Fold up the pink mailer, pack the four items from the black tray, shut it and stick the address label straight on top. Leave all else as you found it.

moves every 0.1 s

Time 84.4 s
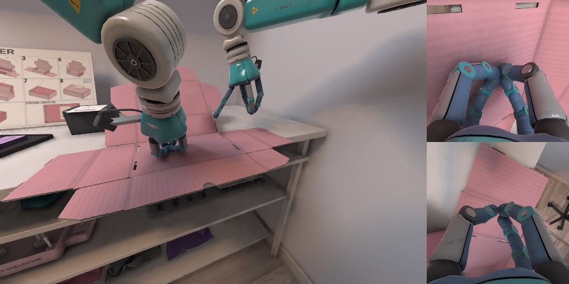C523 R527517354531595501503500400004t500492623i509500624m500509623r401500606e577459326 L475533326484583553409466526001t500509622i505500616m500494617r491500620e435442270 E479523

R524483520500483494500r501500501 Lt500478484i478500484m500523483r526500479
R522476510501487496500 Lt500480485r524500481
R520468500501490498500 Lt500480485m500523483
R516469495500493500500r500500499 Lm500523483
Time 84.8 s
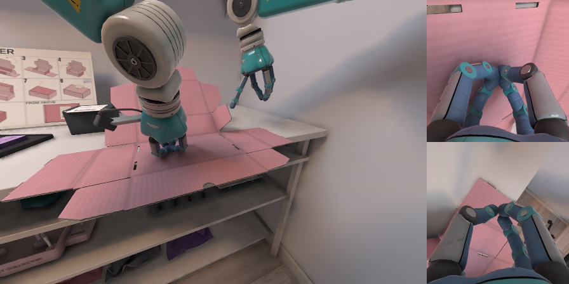C523 R539507361536593510528500404004t500492623i509500624m500509623r402500607e583454324 L475533326484583553409466526000t500506621i505500617m500495617r494500619e435442270 E479523

R507482496 Lt500481486i478500484m500523484r522500482
Rr499500499 Li479500485m500522484
Lt500482487i479500486m500522485r521500483
Lr521500484
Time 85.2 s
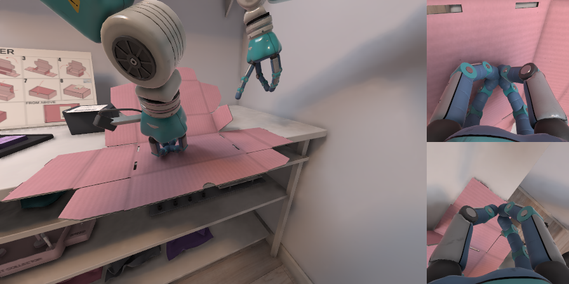C523 R541502360535593511530500405004t500492623i509500624m500509623r402500606e586451322 L475533326484583553409466526000t500506621i505500617m500495617r494500619e435442270 E479523

R500500501 Lt500487491i485500491m500516490r515500489
Lt500493496i494500498m500507497r507500496
R500501503 Lt500499500i503500503m500498502r498500501
Lt500501501i505500504m500495504r496500502
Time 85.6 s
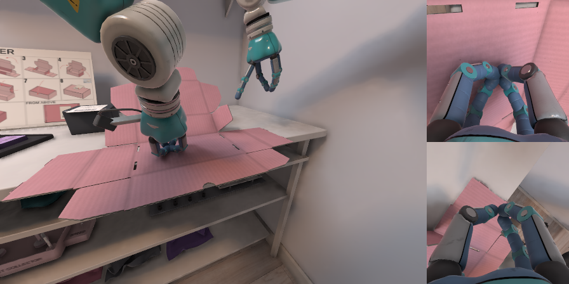C523 R541502360535593511530500405004t500492623i509500624m500509623r401500606e586451323 L475533326485583554409466526000t500508622i505500617m500495618r492500620e435442270 E479523

Lt500500499i506500504
Lt500499499
Li507500504m500494504
hold
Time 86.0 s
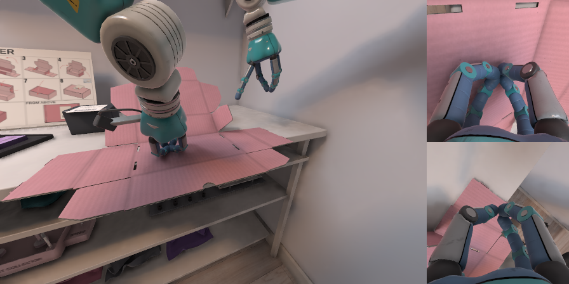C523 R541503360535593511530500405004t500492623i509500624m500509623r401500606e586452323 L475533326485583554409466526001t500509622i505500617m500494618r489500621e435442270 E479523

Lm500493504
Lt500498499i508500504m500493504r501500500
Lm500492504
hold
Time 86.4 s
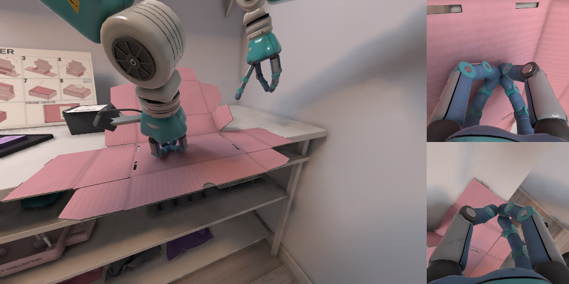C523 R541503360535593511530500405004t500492623i509500624m500509623r401500606e586452323 L475533326484583553409466526001t500509622i505500616m500494617r490500621e435442270 E479523

hold
R478503493500509506500t500498500i501500500m500501500r514500511 L501497493t500490495i498500499m500503499r511500493
R457506485501517512500r537500517 L500481488498501501500t500482488i486500490m500515490r523500483
R447506480501521515500t500499500r535500515e479503505 L482474490494506502500t500479484i477500482m500524481r527500477
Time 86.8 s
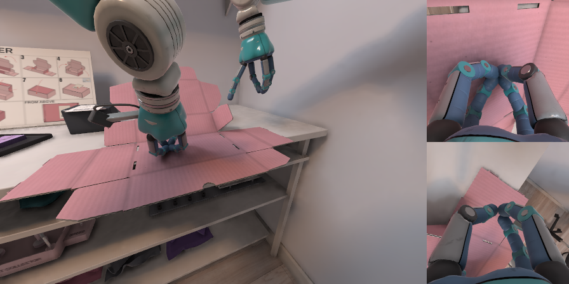C523 R532504357529596508518502402006t500490623i510500624m500509623r416500617e582452323 L475530323484584552410467527000t500506621i506500617m500493618r494500619e434439268 E479523

R449504478501522515500 L463477491487512504500t500481486i478500484m500523483r523500481
R458503482500517512500r515500501 L461487493486512504500t500483487i479500485m500522484r522500483
R479502491500508507500r512500500 L479495497i479500485m500521484r521500483
Rr511500500 L496498498t500484488i480500486m500521485r520500484
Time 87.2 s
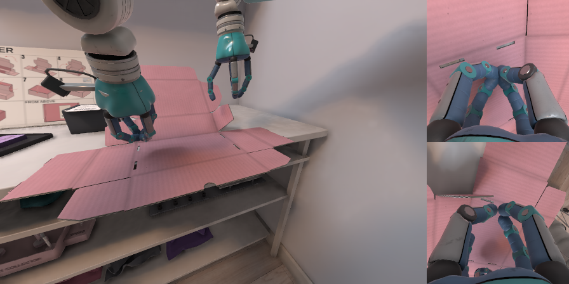C523 R515506350514599503494504400006t500490623i510500624m500510623r444500623e576454324 L462524320487590541416468544000t500505620i506500617m500494618r494500619e421434264 E479523

R502499499r512500500 Lt500484489i480500487m500520486r520500485
R500499499500500500500r512500500 L500499499500500500500t500488492i485500491m500516490r515500490
Rr512500500 Lt500494496i493500497m500507496r506500496
Rr512500500 Lt500501500i503500502m500498502r497500501
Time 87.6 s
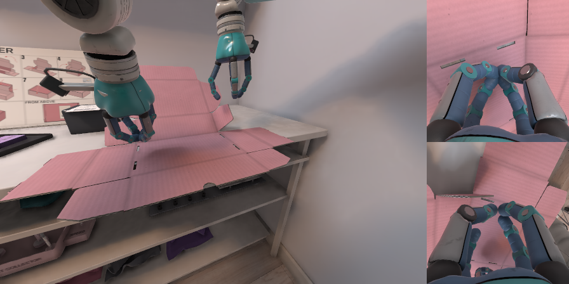C523 R515506350513599503494504400006t500490623i510500624m500510623r458500623e576454324 L462524320487591540416468544000t500506621i506500618m500494619r493500619e421434264 E479523

Rr512500500 Lt500502500i504500502m500496502r496500501
R497499497500501501500r512500500 L497497499499501500500r497500501
R484500491500507505500r512500500 L483490499495505502500i502500501m500499500
R469501484500513509500r512500500 L468485498491510504500t500492496i490500495m500511494r510500495
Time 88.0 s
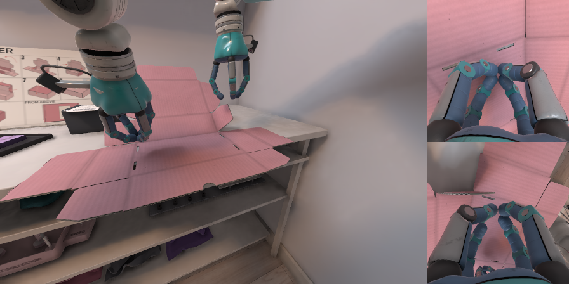C523 R512506349510599503490504401006t500490623i510500624m500510623r471500623e575454324 L459523320487592538418469548005t500509621i509500620m500490621r490500621e418434262 E479523

R458503480501518512500r513500500 L455485496486514505500t500484490i479500486m500522485r521500486
R456508481501519513500r513500500 L449487494483516505500t500481486i475500480m500525480r525500480
R465521486500515511500t500501499i498500499m500499499r506500499 L447487493482516506500t500488492i484500489m500516489r515500489
R479535491500509507500t500500499i500500499m500501500r508500500 L447488493482516506500t500495497i493500496m500507496r506500496
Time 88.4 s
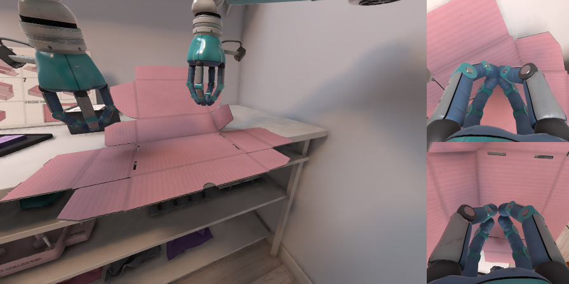C523 R495511341494600503465501406005t500490623i510500623m500509623r485500624e569458326 L438517317486597519433477570000t500505620i506500619m500494619r494500619e404435256 E479523

R491547495500504503500t500499500m500501500r505500500 L448488493482517506500t500502501i502500502m500497502r497500502
R498550498i501500500 L447488493482517506500t500503501i504500502m500496502r496500502
R500542499r502500499 L447488493482517507500
R501529499 L452489493483515506500i501500500m500499500
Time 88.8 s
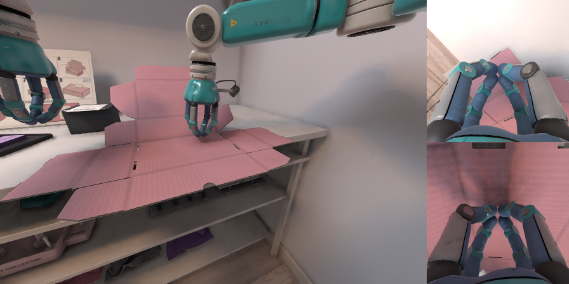C523 R492531340491600503462500407007t500490623i510500623m500510623r489500624e567468327 L415512314480598497454493588005t500509621i510500621m500491621r490500621e396438253 E479523

R501514499 L472493495490509504500t500492496i490500494m500510494r510500495
R501507499500500500500t500500501 L491497498t500485491i479500486m500520486r520500487
Ri501500501 Lt500483488i476500482m500524482r524500482
Lt500490494i485500491m500514491r514500491
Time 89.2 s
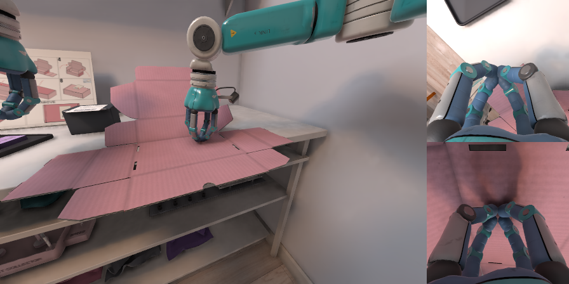C523 R492533341491599504462500408006t500491623i509500622m500510623r490500623e567470327 L407511312476597490461500592000t500505620i506500619m500495619r493500619e395439253 E479523

Rt500499501 L500499500500500500500t500497498i495500497m500504498r504500497
Ri502500502 Lt500503501i503500502m500496502r496500502
R501508498m500500501 Lr496500502
Li502500501
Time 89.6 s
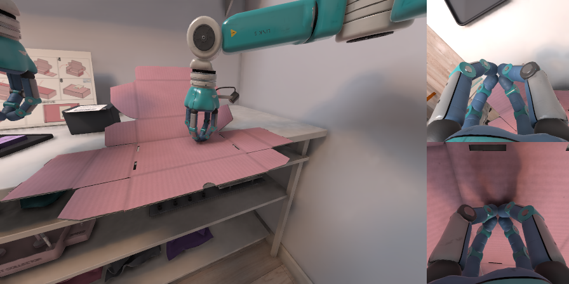C523 R492533341491599504462501408006t500491623i509500622m500510623r490500623e567470327 L407511312476597490461500592003t500508621i509500621m500492620r490500621e395439253 E479523

R501509498t500498501i503500502 Lt500497498i495500497m500505498r505500497
Lt500489493i484500489m500516490r516500489
R501510499 Lt500482488i476500481m500524482r524500482
Ri504500502 Lt500490494i485500490m500514490r514500491
Lt500498499i495500498m500504498r504500498
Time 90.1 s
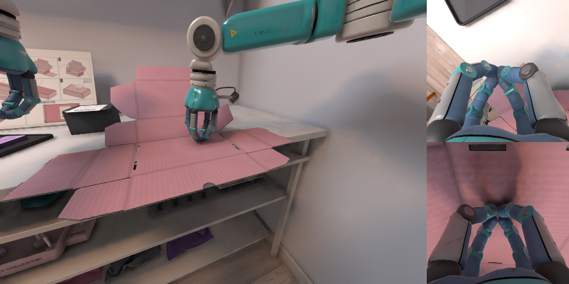C523 R492533341491599504462500408006t500490623i509500623m500510623r490500623e567470327 L408511312476597490461500592000t500505620i507500619m500495619r493500619e395439253 E479523

Ri505500502 Lt500503501i503500502m500496502r496500502
Lt500503503i500500502m500499502r499500502
Li501500502m500498502r489500502
Ri505500503 Lt500501502i500500502m500499502r489500502
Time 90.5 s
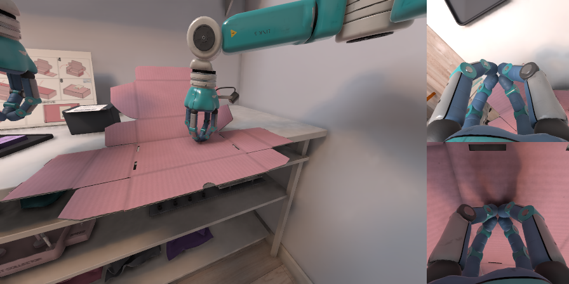C523 R492533341491599504462500408006t500490623i509500622m500510623r490500623e567470327 L408511312476597490461500592004t500509623i509500622m500492621r489500621e395439253 E479523

Rm500501501 Lm500499502r483500506
Ri506500503 Lr483500504
Rt500498502 Lr482500504
Lm500501500r482500502
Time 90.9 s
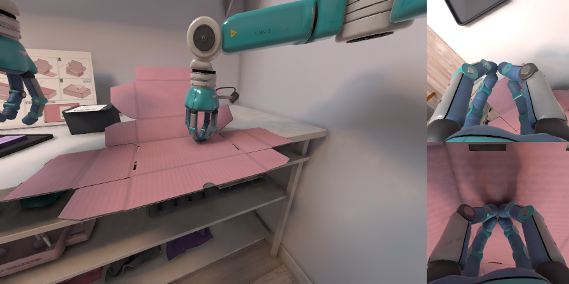C523 R492533341491599504462500408006t500490623i509500622m500510623r490500623e567470327 L408511312476597490461500592006t500509623i510500623m500490623r469500626e395439253 E479523

Ri507500503 Lt500499500i499500500r482500501
Lr482500500
Rt500497501m500501501 Lr482500498
Lr482500497
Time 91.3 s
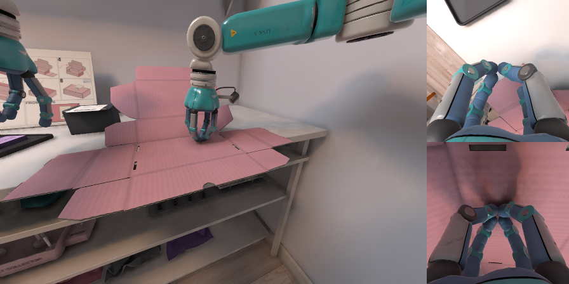C523 R492533341491599505462501408006t500491623i509500623m500510623r490500623e567470327 L408511312476597490461500592004t500509623i509500623m500491623r447500627e395439253 E479523

Ri508500503 Lr482500496
Rt500497502i508500504 Lr482500495
Lr483500493
Lr483500492
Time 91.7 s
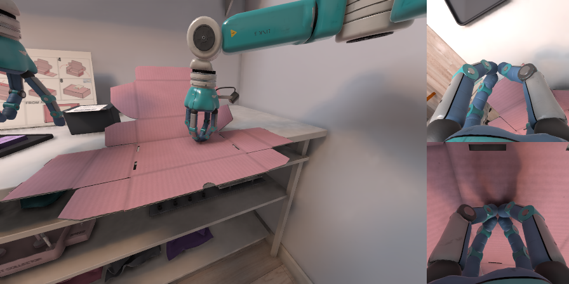C523 R492533341491599504462500408006t500491623i509500623m500510623r490500623e567470327 L408511312476597490461500592004t500509623i509500623m500491623r426500622e395439253 E479523

Rt500496502 L500500501r484500491
Ri509500504 L499501502r484500490
Rm500502501 Lr487500490
Lr491500492
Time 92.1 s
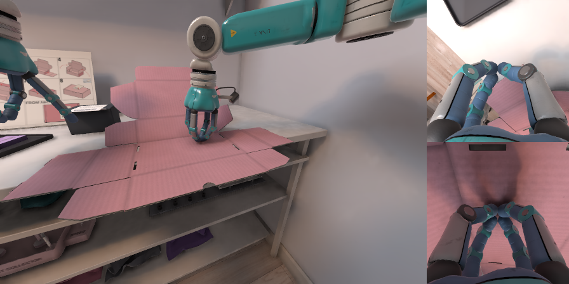C523 R492533341491599504462500408006t500490623i509500623m500510623r490500623e567470327 L407511313476597490461500592004t500509623i509500623m500491623r406500611e396439253 E479523

L500499501
Ri510500504
L499502504500501500500r499500499
Ri510500505m500502502 L496513514501502498500
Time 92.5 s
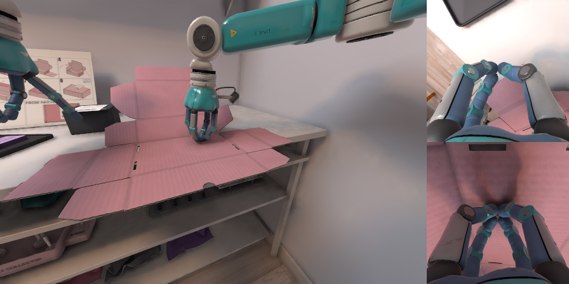C523 R492533341491599504462501408006t500490623i509500623m500510623r490500623e567470327 L407512313476597490462500592004t500509623i509500623m500491623r402500606e396439254 E479523

L492523525501503497500
Rt500495502i511500505 L490529530501504496500
L490529531501504496500
L489529530501504496500
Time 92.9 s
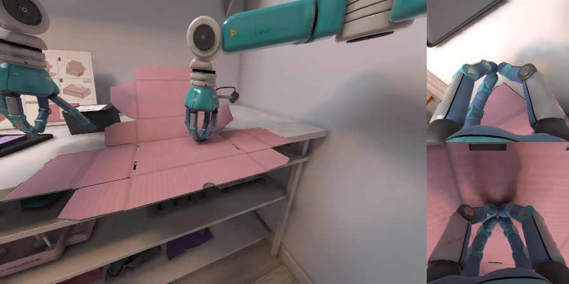C523 R492533341491599504462500408006t500490623i509500623m500509623r490500623e567470327 L403523325481598493466501594004t500509623i509500623m500491623r402500606e399451261 E479523

Rm500503501 L494526528502504497500
Ri512500505 L512518520
L528508510
L530498499500498500500
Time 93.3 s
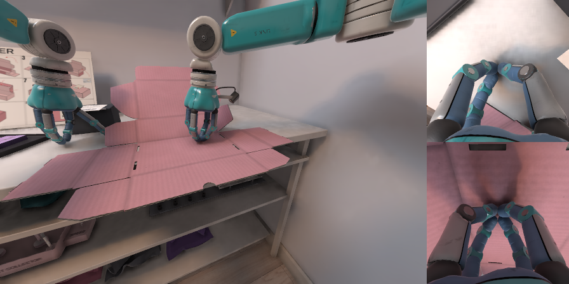C523 R492533341491599504462500408006t500490623i509500623m500510623r490500623e567470327 L407531333483598495470500595004t500509623i509500623m500491623r402500606e406461267 E479523

Ri513500505m500503502 L524491490500495500500
L518482483499494502500e498476495
L517477480499494504500r501500501e499471493
L520475481498494505500
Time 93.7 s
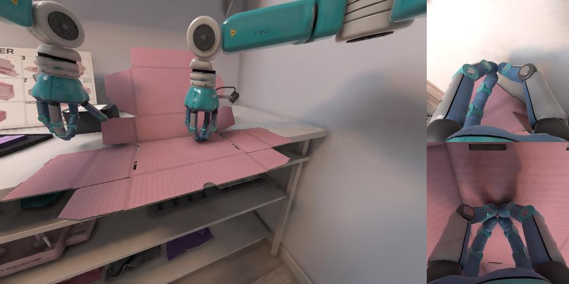C523 R492533341491599504462500408006t500490623i509500623m500509623r490500623e567470327 L416525327481598493462500593004t500509623i509500623m500491623r403500607e406452265 E479523

Rt500496503m500504502 L525479483498492504500
Ri514500506 L531485485499487502500r501500500
L535490487499482500500
L537495490499477500500
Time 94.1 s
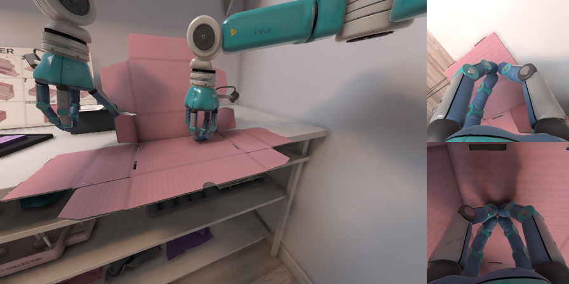C523 R492533341491599505462501408006t500490623i509500623m500510623r490500623e567469327 L429518320479597487445500584004t500509623i509500623m500491623r408500611e411445265 E479523

Ri514500505 L538498494499474501500r494500495
Rt500495502 L538502498499472501500r494500496
L530504502499477501500r494500496
Ri515500505 L502499502498499502500r494500495
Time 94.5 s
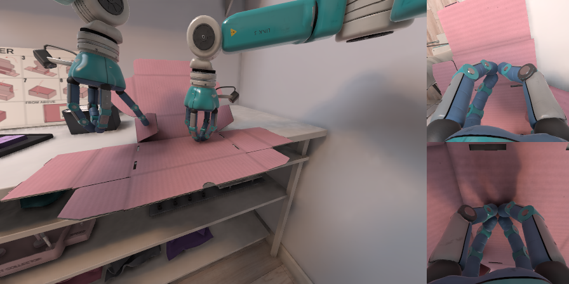C523 R492533341491599505462501408006t500490623i509500623m500510623r490500623e567469327 L444518319485596479418500558004t500509623i509500623m500491623r403500608e420446269 E479523

L474493502496520503500r496500496
L460490502495525504500r500500499
L460490501495522505500
L468485496496518504500r499500499
